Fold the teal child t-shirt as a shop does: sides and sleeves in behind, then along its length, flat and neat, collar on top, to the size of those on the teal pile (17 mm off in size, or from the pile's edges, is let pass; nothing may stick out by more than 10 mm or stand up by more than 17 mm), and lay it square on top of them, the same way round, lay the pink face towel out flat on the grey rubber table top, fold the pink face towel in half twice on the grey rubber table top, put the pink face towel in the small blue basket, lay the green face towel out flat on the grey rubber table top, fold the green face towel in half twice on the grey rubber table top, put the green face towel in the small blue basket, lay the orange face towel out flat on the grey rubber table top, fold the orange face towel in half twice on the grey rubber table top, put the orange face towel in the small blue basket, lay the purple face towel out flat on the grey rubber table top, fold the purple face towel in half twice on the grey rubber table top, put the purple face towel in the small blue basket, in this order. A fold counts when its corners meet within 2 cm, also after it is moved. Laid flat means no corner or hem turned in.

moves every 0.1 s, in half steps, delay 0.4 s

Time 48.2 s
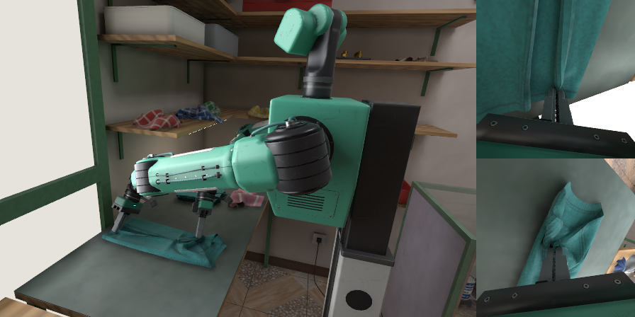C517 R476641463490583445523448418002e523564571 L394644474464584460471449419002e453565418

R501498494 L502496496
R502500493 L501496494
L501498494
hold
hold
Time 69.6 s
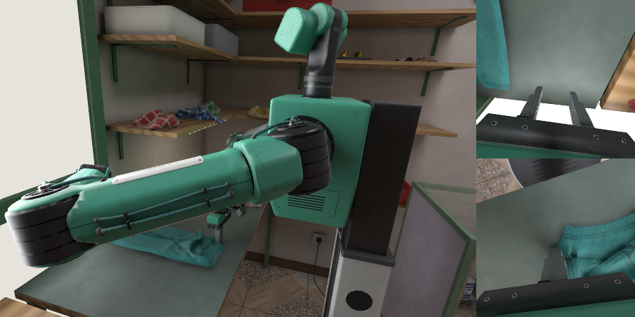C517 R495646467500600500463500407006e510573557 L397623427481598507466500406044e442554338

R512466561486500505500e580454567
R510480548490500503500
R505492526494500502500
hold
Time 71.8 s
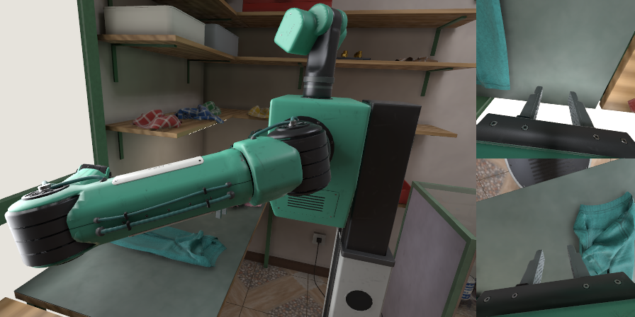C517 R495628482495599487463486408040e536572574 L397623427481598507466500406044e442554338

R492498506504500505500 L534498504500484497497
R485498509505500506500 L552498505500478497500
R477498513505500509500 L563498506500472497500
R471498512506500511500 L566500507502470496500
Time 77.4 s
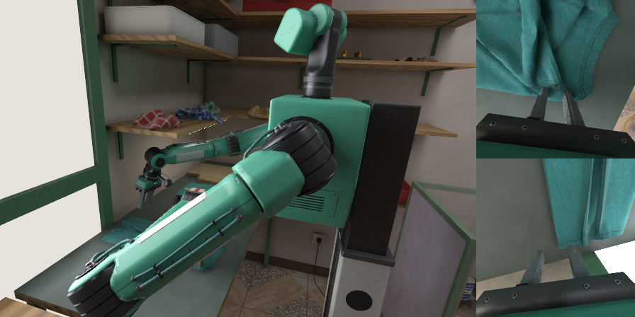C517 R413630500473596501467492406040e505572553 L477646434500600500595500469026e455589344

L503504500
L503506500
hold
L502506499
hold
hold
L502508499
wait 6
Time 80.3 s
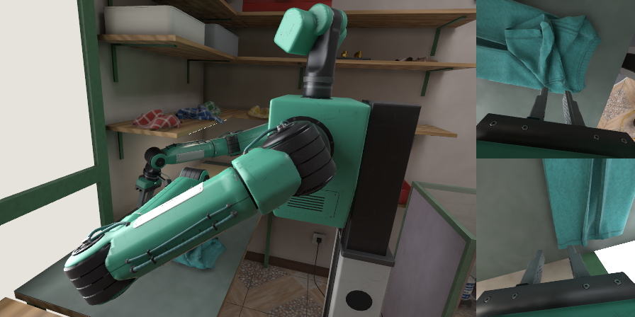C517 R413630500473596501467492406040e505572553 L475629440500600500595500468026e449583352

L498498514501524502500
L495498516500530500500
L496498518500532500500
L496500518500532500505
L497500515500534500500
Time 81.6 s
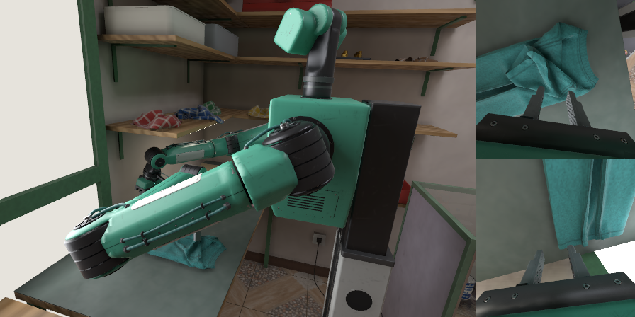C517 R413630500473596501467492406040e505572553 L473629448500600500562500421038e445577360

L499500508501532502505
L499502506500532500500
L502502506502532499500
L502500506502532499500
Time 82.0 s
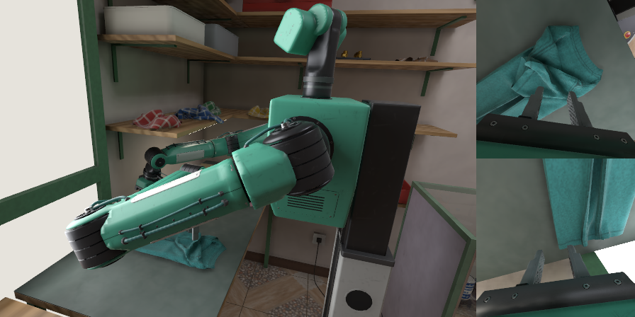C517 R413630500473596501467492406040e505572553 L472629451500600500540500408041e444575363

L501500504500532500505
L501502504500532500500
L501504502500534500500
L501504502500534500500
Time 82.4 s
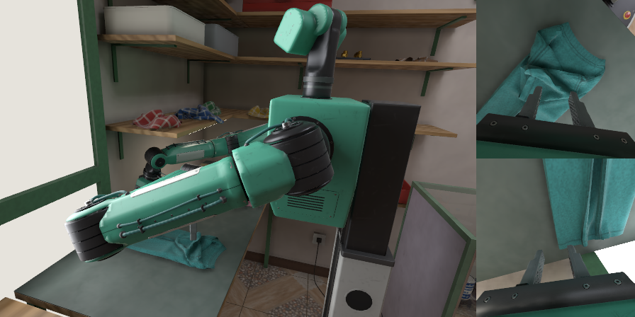C517 R413630500473596501467492406040e505572553 L472630453500600501516501401046e443573365

L501504502500532500504
L502508499500528500500
L503516498500522500500
L503534498500512500500
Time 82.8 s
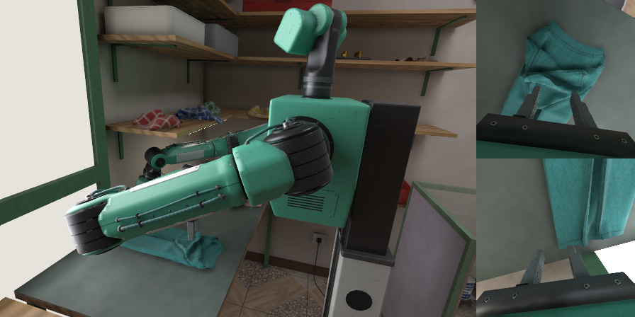C517 R413630500473596501467492406040e505572553 L472631454500600500491500400051e442570366

L506552498
L509550498
L512536499
L512520499
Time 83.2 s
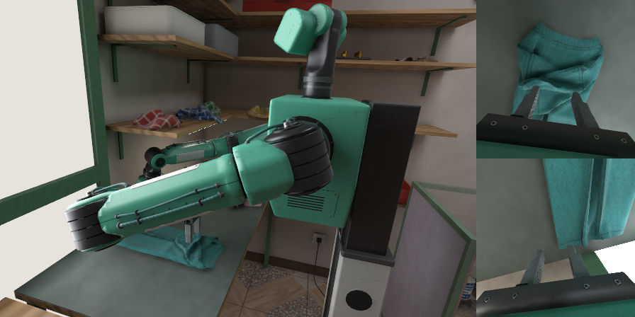C517 R413630500473596501467492406040e505572553 L472634454500600500472500404055e441569367

L507510499
L504504499
hold
hold
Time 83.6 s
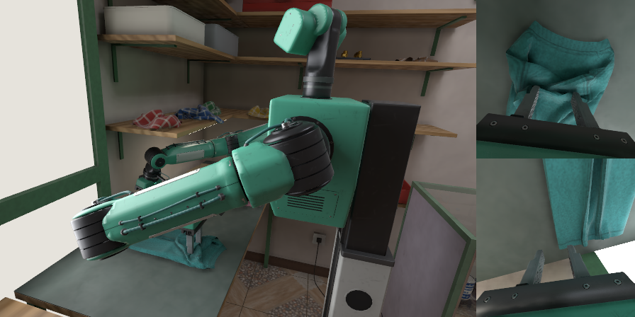C517 R413630500473596501467492406040e505572553 L474644454501600500472500404055e443574367

hold
L503500498
L503504498
L502506499
L502508499
hold
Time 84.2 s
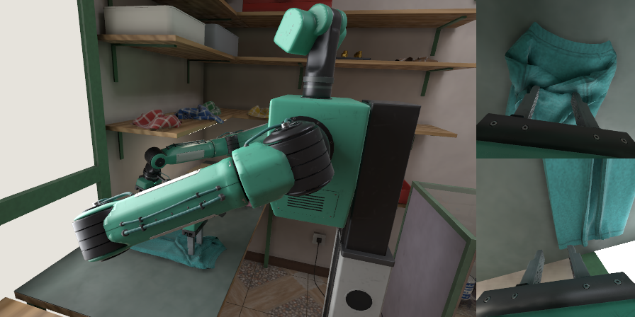C517 R413630500473596501467492406040e505572553 L474645454500600500472500404055e444575368

L502508499
hold
hold
hold
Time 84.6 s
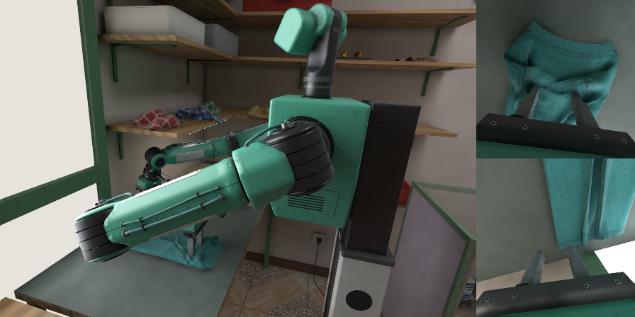C517 R413630500472596501467492406040e505572553 L474645454500600500472500404055e444575368

hold
L504490499
L503472500
L504462505
R502496499 L505458514
L509468531
L512484544
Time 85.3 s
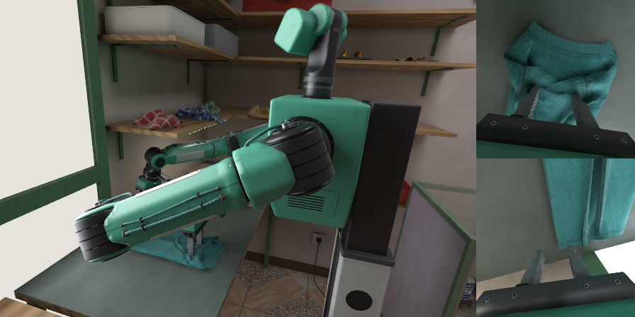C517 R413630500473596501467492406040e505572553 L474645454500600500472500404055e444575368

L509500534
L504510512
L503524498501500502500
L504534495
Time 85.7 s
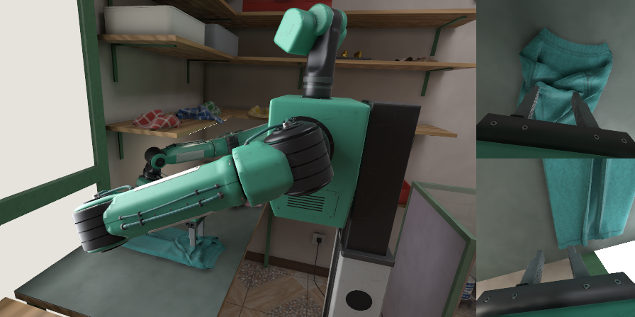C517 R413630500473596501467492406040e505572553 L475637457501600500472500404055e442572372

L505534496
L503526498
L502514499
hold
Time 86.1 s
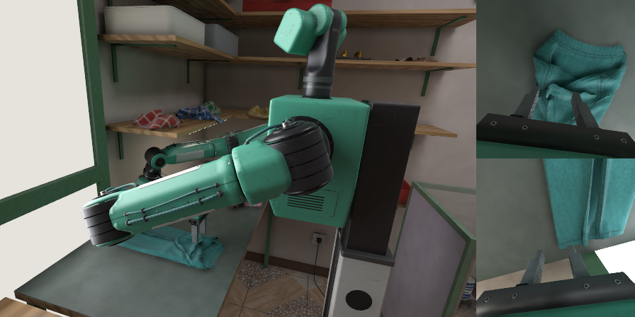C517 R413630500473596501467492406040e505572553 L476640462500600500472500404055e443574376

hold
hold
L502504499
L502506499
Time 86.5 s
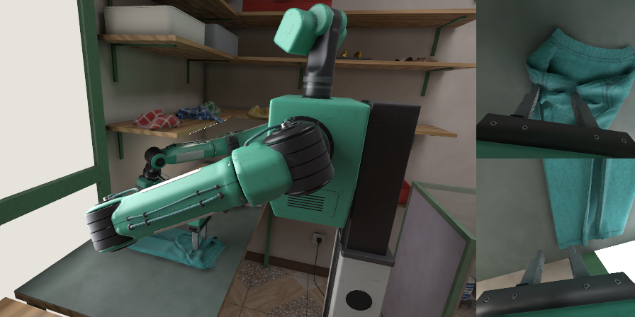C517 R413630500473596501467492406040e505572553 L477645462500600500472500404055e444576376

hold
L503508498
hold
hold
hold
L500508497
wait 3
L500484497
L501460494500500500494
L499440488501500502500
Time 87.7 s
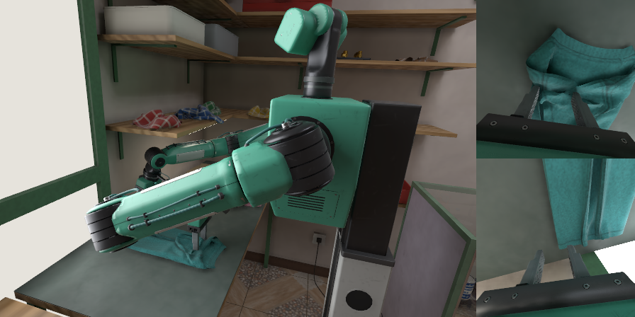C517 R413630500472596501467492406040e505572553 L477645462500600501472500404055e444576376

L496432478505500504493
L489438453509500505494
L484450431513500507500
L486468430512500506500
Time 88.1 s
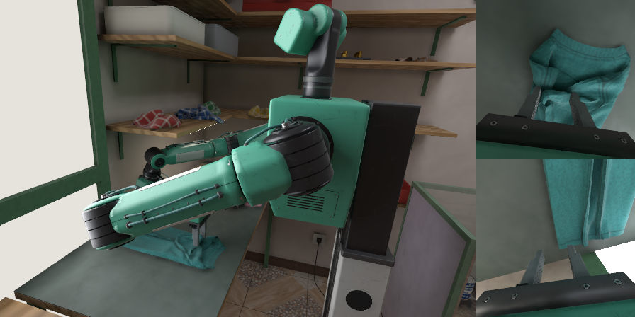C517 R413630500473596501467492406040e505572553 L476640461500600501472500404049e444574376

L490482442508500504500
L495492468
L500498490498500501497
hold
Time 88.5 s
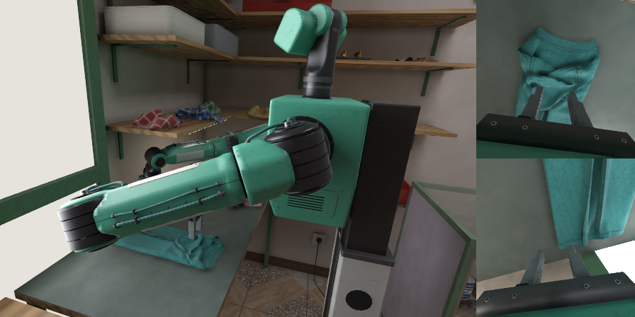C517 R413630500472596501467492406040e505572553 L474628450495600508471507404042e440567363

L501500502500500500500
hold
hold
hold
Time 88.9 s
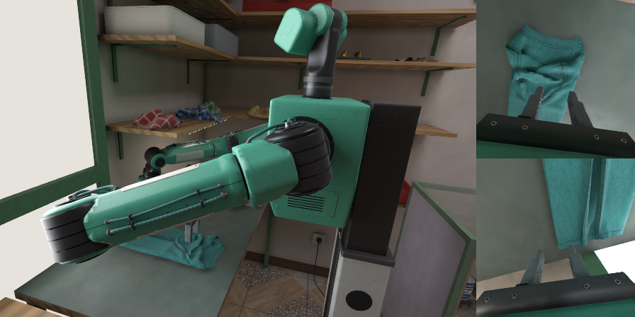C517 R413630500473596501467492406040e505572553 L473626444494599510471508405040e441565353

hold
L480500503
L455502507500500503500
L432502510502500506500
L417504514502502506500
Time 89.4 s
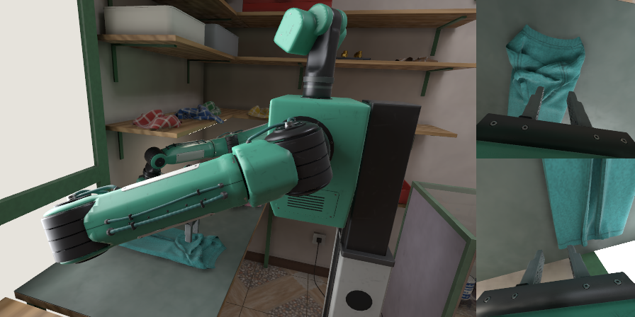C517 R413630500473596501467492406040e505572553 L472626444494599511471508405040e441565353

L407504514502502506500
L407502514503500508500
L410502514503500508500
L410504514502502506500
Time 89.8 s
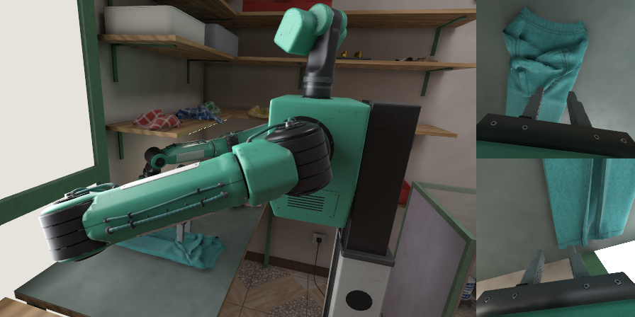C517 R413630500473596501467492406040e505572553 L463627446492599511471508405040e440563352

L408504516502502506500
L408504516503502508500
L408504516502502509500
L410502514502500509500
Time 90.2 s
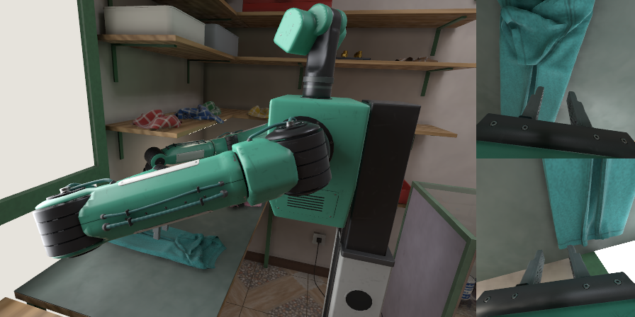C517 R413630500473596501467492406040e505572553 L443628449488598513470509405040e440561351

L410502514503500508500
L413504515502500506500
L432502510502502506500
L455500507
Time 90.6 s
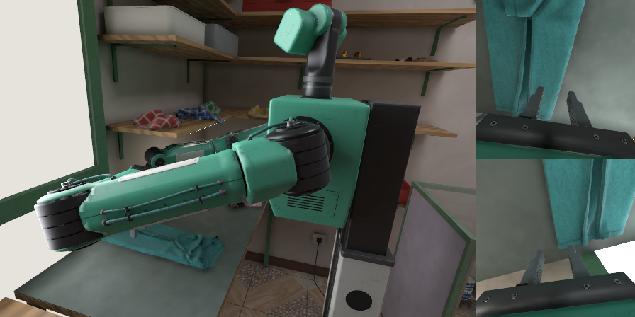C517 R413630500473596501467492406040e505572553 L422629453484598514468508406040e439559354

L477498503
hold
hold
hold
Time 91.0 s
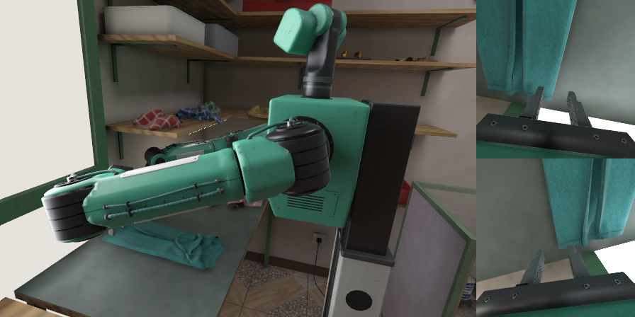C517 R413630500473596501467492406040e505572553 L405630456480597516468509406040e438559359

R482514499498498497500 L484512512500500497500
R463530498497498492497 L467528526499500493497
R458542498494498489500 L462540532498500491500
R459546496493500491500 L467544529499500488500
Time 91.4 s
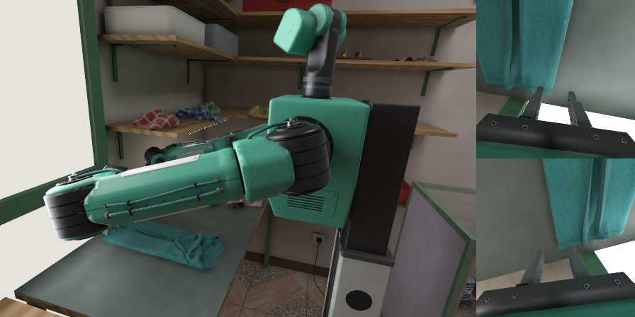C517 R413630500473596501467492406040e505572553 L400630457479596516467509406040e438559360

R476544496495500494500 L482540519
R494538495 L496534508
R502526496 L503524500
R503516498 L503514500
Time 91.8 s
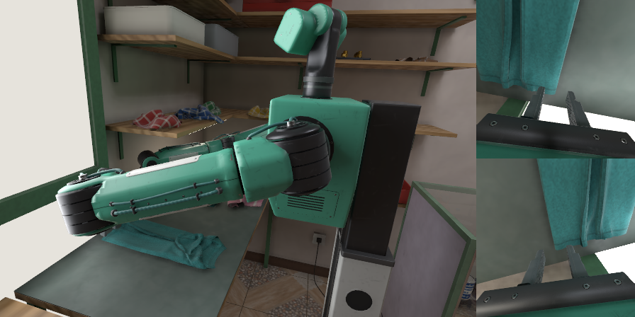C517 R406636500478597498467491406037e500574547 L394636461483597516467509406037e439562369

hold
hold
hold
hold
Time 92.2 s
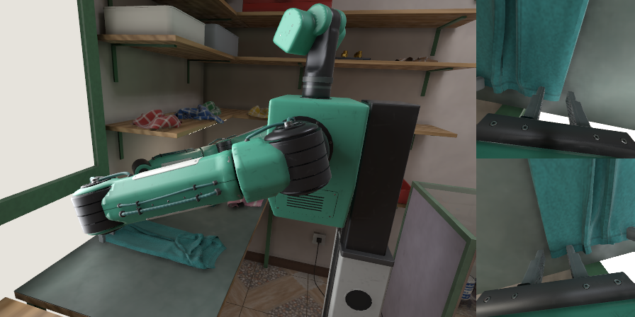C517 R403645499481598496467490406037e497577542 L392644464487598516467510406037e440566376

hold
hold
hold
L502496499
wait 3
R503500500 L502500499
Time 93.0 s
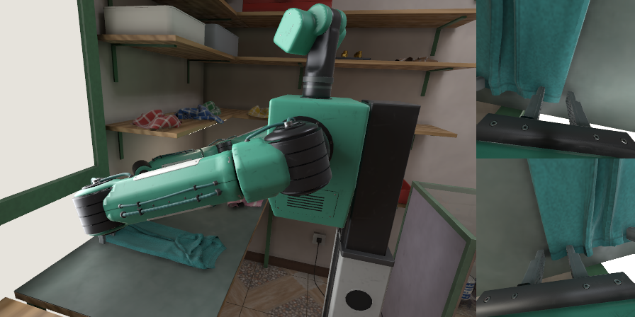C517 R403646499480598496467490406037e497577541 L391645464486598516467510406037e440566376

R502502499 L502502499
R502504499 L502504499
R502504499
R500504500 L502502499
R499506498
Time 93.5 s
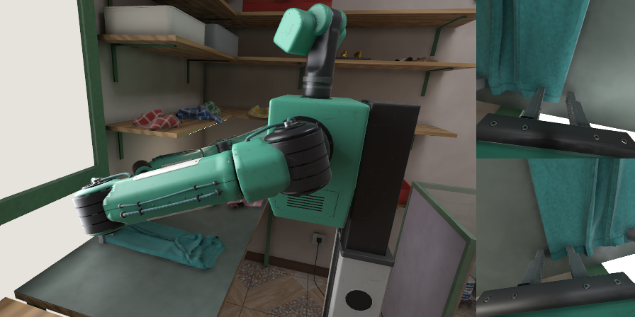C517 R403646499480598496467490406037e498578541 L391645464486598516468510406037e440566376

L502504499
hold
hold
L500504500
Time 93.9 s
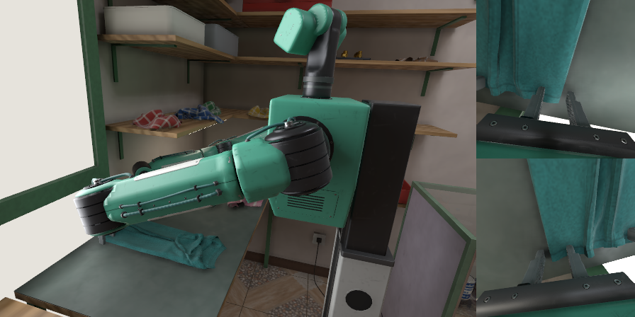C517 R403647499480598496467490406037e497578541 L391645464486598516467510406037e440566376

hold
hold
R500504497498500501496 L501504502500502500496
hold
R499504496500500500493 L501504502502500499495
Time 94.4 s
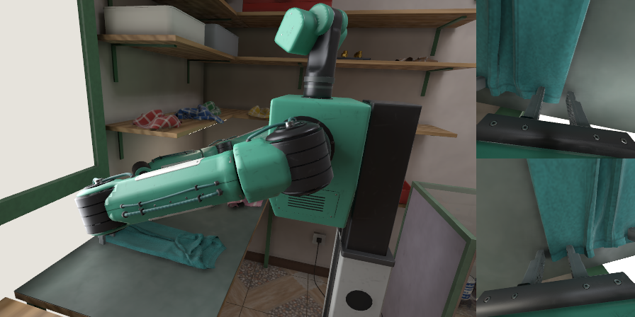C517 R403647499481598496467490406037e497578540 L391645464486598515467510406037e441567377

R499504496 L502504503
R499504496498498501495 L501502502501500502495
R499504496 L502502503
R502504499500500500494 L501502502500500500494
